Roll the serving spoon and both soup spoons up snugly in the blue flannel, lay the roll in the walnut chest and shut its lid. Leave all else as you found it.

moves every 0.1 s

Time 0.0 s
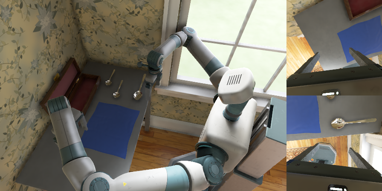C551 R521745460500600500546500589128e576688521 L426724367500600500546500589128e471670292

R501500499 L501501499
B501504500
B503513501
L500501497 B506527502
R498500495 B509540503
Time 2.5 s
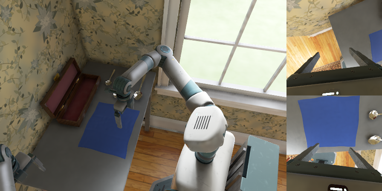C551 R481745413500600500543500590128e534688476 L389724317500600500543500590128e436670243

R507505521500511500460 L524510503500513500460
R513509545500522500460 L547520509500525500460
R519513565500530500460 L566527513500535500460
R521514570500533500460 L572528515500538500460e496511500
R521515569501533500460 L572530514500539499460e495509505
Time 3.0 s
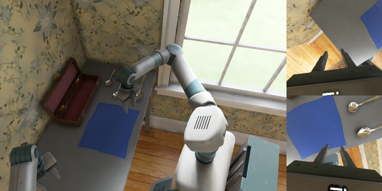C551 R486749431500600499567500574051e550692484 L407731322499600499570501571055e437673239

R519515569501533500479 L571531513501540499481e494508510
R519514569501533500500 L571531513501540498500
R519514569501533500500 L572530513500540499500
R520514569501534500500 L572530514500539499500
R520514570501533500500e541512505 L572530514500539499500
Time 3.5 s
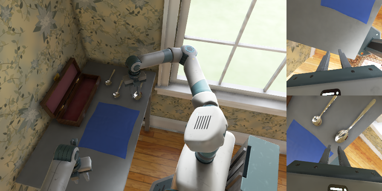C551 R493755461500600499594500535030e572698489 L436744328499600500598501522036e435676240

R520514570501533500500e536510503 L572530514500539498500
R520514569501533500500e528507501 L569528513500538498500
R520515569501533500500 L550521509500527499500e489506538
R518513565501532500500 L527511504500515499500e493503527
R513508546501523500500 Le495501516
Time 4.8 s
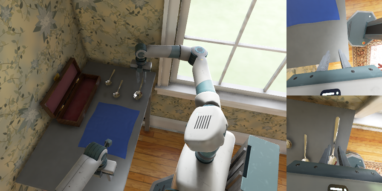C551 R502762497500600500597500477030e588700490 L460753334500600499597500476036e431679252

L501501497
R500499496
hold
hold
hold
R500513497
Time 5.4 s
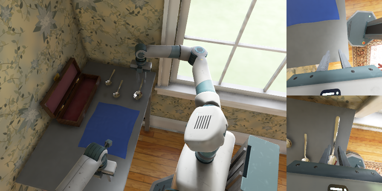C551 R502762496500600500597500477030e588700490 L460754333500600499597500476036e431679251

R499526495
R499532495
R499528497
R500517498
hold
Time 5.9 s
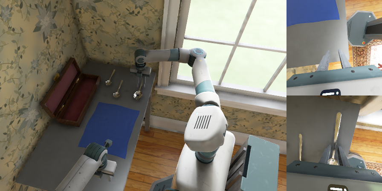C551 R502772495501600500597499477030e588703490 L460754333500600499597500476036e431679251

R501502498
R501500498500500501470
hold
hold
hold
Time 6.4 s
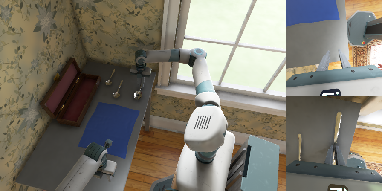C551 R502773495500600500597500477009e588704490 L460754333500600499597500476036e431679251

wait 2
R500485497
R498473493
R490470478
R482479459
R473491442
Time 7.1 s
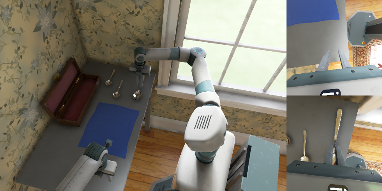C551 R499765490499600500597501477002e586701490 L460754333500600499597500476036e431679251

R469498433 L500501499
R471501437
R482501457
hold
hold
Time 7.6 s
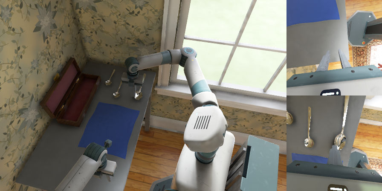C551 R490764469500600500597500477000e573701490 L460754333500600499597500476036e431679252

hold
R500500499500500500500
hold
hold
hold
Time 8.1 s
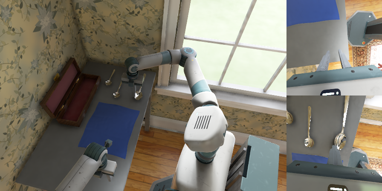C551 R490764469500600500597500477000e572701490 L460754333500600499597500476036e431679252

R509498516500500500530
R517496532
R524494546
R526494550
R526494551
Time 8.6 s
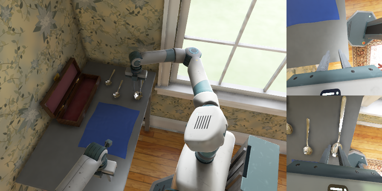C551 R495763480500600500597500477030e581702490 L460754333500600500597500476036e431679252

R524494548
R517495533
R509497517
R503499504
hold
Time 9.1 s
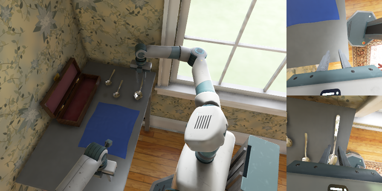C551 R502761496500600500597500477030e588702490 L460754333500600499597500476036e431679251

hold
hold
R501514498
R501527497500499500500e497508500
R502534497e498508500
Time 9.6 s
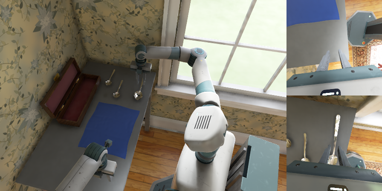C551 R502765495500600500597500477030e588703490 L460754333500600500597500476036e431679251

R501529498e496509501
R501517498e495507500
R501508498
hold
R501501498500500500470
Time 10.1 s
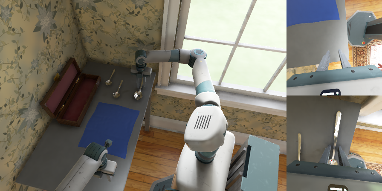C551 R502772495500600500597500477030e588705490 L460754333500600499597500476036e431679251

hold
hold
R500500499
hold
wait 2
R500485497
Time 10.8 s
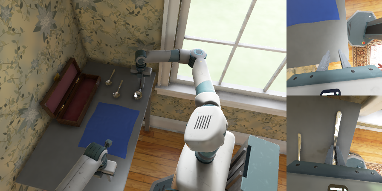C551 R502773495500600500597500478009e588705490 L460754333500600499597500476036e431679251

R498473493
R490470477
R481478459
R473490442
R469497433500500500500e458499499
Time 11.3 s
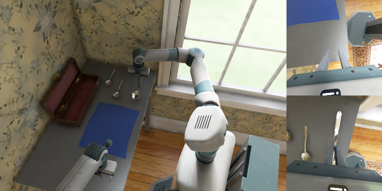C551 R497764485500600500597500477009e583702490 L460754333500600499597500476036e431679251

R467501428e452498497
R467502427
R467502427499501500500
R466501427
R467501428
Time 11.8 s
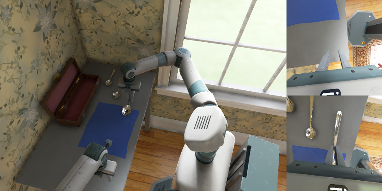C551 R484765456500600501597500477009e562701488 L460754333500600499597500476036e431679252

R468502430e442501484
R470502432
R471502435
R472501437
R473502441
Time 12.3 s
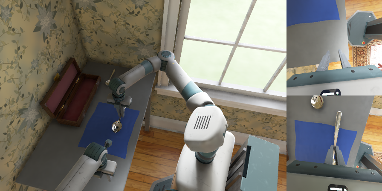C551 R471765428500600500597500476009e537700479 L460754333500600499597500476036e431679252

R477505449
R482509459
R489515474500501501500e483510490
R495518487500501501513
R499515495
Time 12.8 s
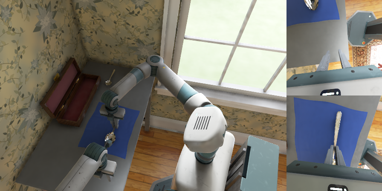C551 R464770413500600501597500476009e523702471 L460754333500600499597500476036e431679252

hold
hold
hold
R500500499
hold
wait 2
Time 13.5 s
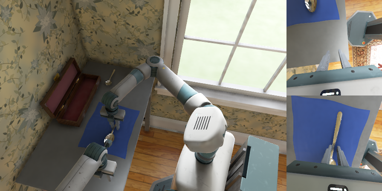C551 R464772413500600500597500476022e523703471 L460754333500600499597500476036e431679252

hold
R501501499
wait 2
R501485500
R500472504500500500508
R497469522500499501500
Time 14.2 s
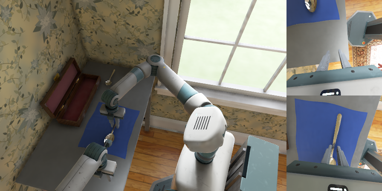C551 R464767414500600500597500476030e524701472 L460754333500600499597500476036e431679252

R494478542
R492490562501499502500
R491495573e533505519
R490498577501499503500e534505518
R490498578501499503500e528503514
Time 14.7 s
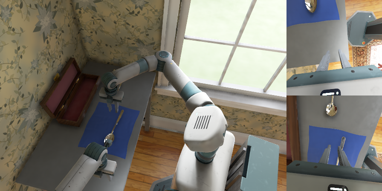C551 R460762441497600500597503477030e535699478 L460754334500600499597500476036e431679252

R490499578502499503500
R489498579502499503500
R489499579502499503500
R489499579501499503500
R490499578501499503500
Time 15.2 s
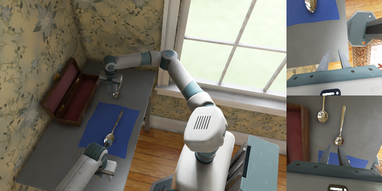C551 R454762474493600501597507479030e544700482 L460754333500600500597500476036e431679252

R490499578502499503500e493503497
R490499578502499503500
R489498577502499503500
R490497571502499503500
R492498564
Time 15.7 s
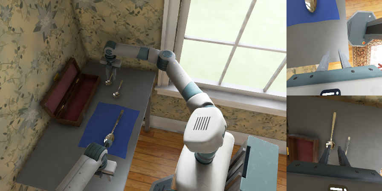C551 R450761504490600501598510480030e541700481 L460754333500600499597500476036e432679251

R494499550502500502500
R497499530
R499500512
hold
hold
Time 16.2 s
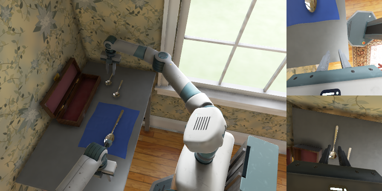C551 R448761518489599502597512480030e534700478 L460754333500600499597500476036e431679251

hold
R499514497
R497526497500500501500
R497533497
R498528498
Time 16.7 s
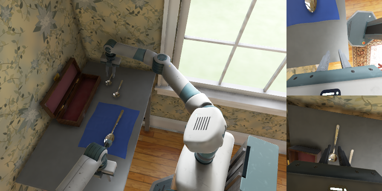C551 R447769518488599502597512480030e534704478 L460754333500600499597500476036e432679251

R499517498
hold
hold
R502499497501500500470
hold
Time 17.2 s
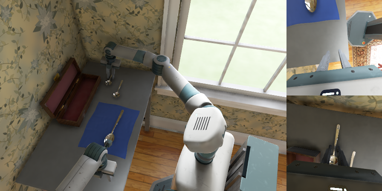C551 R446772518488599502597512480008e533706477 L460754333500600499597500476036e432679251

hold
hold
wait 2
R501486496
R502473493
R503469478
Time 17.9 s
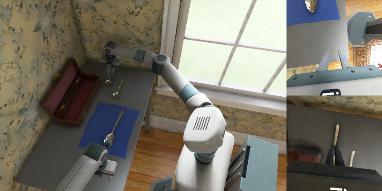C551 R446769518488599503597513480005e534704478 L460754334500600499597500476036e432679251

R505476460501501500500e511493504
R507487442502501500500e518496508
R508493432502501500500
R509497426502501499500
R509498424501501499500
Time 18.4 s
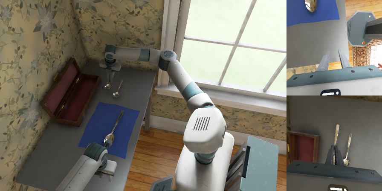C551 R448763499487599506597514480005e543701482 L460754333500600499597500476036e432680251

R510498423501502499500
R510498423501502499500
R509498423502502499500e487499495
R509498423502501498500
R509498424502501498500
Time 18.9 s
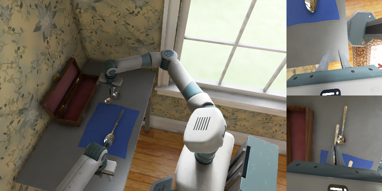C551 R453762469488599510596514478005e543699482 L460754333500600499597500476036e432679251

R509499425501501499500
R508499427501501499500
R508498429502502499500e470499485
R508498432e470497484
R508498434502501499500
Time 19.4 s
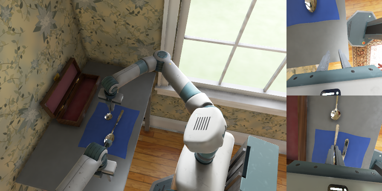C551 R457761436490599514596513476005e532697476 L460754333500600499597500476036e431679252

R508498436501501499500
R508499438502501499500
R507500442
R506502447501501499500
R505509463
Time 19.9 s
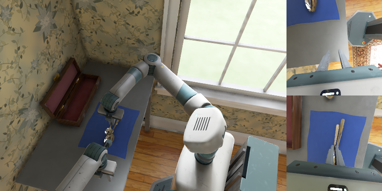C551 R460761412491598517596513475005e517695466 L460754333500600499597500476036e431679252

R503516480
R502522493500500500500
R501522498500500500515e502514503
R501516499e504511505
hold
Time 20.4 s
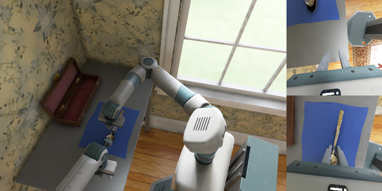C551 R461767407492598517596512475020e514699463 L460754334500600499597500476036e431680252

hold
R501501498
hold
hold
R502486497
R503474498500500500510
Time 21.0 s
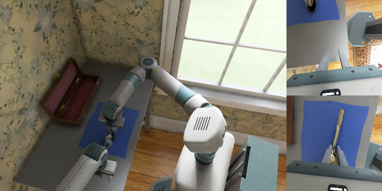C551 R461769407492598517596512475020e514699463 L460754333500600499597500476036e431679252

R503471513499500500500
R503480532498499499500
R503490554497499499500
R503497565496498498500
R503500571496498498500
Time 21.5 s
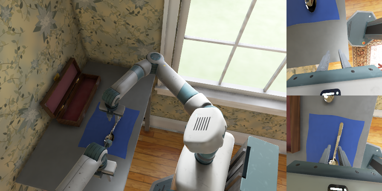C551 R461760421493599514596510476030e525696472 L460754333500600500597500476036e431679252

R503501572496498498500e546511527
R503501572497498498500e543509523
R503501572497498498500e539508519
R503501572497498498500e533508515
R503501573497498498500
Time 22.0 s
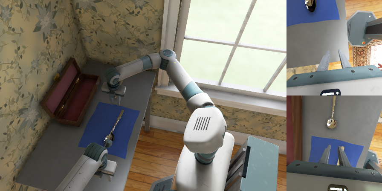C551 R462761452496600507597506478030e542698481 L460754333500600500597500476036e432680251

R503501573497498498500
R503501573497498498500
R503501572497498498500
R503501568497498498500
R503501548498499499500
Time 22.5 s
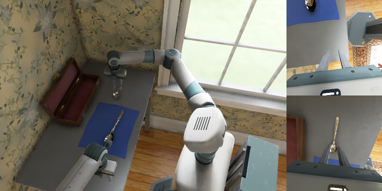C551 R463761483499600501598501481030e549700484 L460754333500600500597500476036e431679251

hold
R501500506
hold
hold
hold
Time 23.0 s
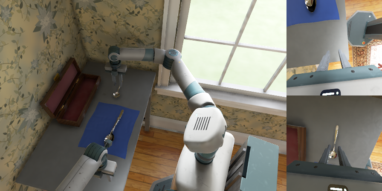C551 R463761490499600500598501481030e549701484 L460754333500600500597500476036e432679251

R500514499e493508498
R501527499500501500500e495514499
R501534499e494517498
R501529499
R501518498
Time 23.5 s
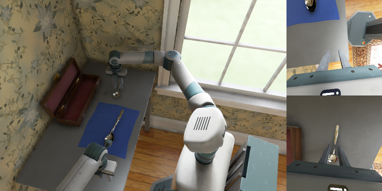C551 R463771490500600500598500480030e550704484 L460754333500600499597500476036e432680251

hold
hold
R501501498500500500469
hold
hold
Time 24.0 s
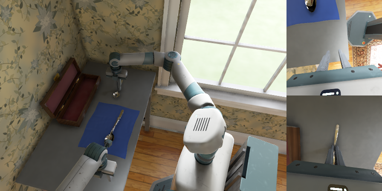C551 R463772490499600500598501480007e550705485 L460754333500600499597500476036e432680251

hold
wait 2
R501485497
R500472493
R499468476502501500500
R499476455
